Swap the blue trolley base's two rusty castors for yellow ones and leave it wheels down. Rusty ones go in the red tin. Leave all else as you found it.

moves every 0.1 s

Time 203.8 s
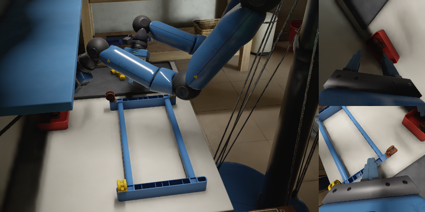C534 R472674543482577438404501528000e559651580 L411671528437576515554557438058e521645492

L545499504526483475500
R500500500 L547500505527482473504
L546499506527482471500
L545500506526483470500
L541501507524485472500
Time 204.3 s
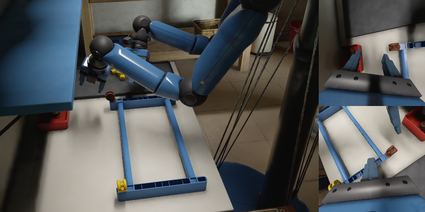C534 R472674543482577438404500528000e559651580 L438670531473586544594534492062e526648487

L536504507521486474500
L529507507517488479500
L522509507514491484500
L515507505509494489500
L509505503505496493500
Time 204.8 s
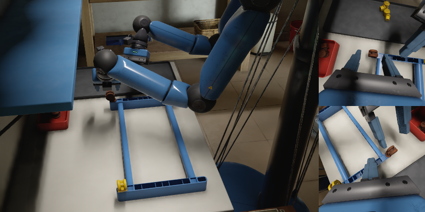C534 R472674542482577438404500528000e559651580 L451673535489578562599502514062e532651483

L504503502503498497500
L502502501502499499500
hold
hold
hold
R500509499 L499508503
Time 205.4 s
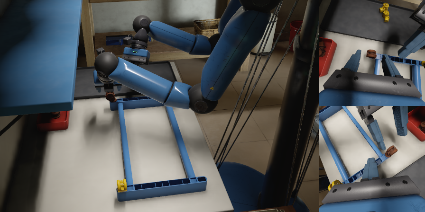C534 R472674542482577438404500528000e559651580 L452674535490576564599500516062e533651482

R499519497 L499517508
R498528495 L498523511
R498532495 L497525513
R499527497 L498521512
R500519499 L499514509500500500460
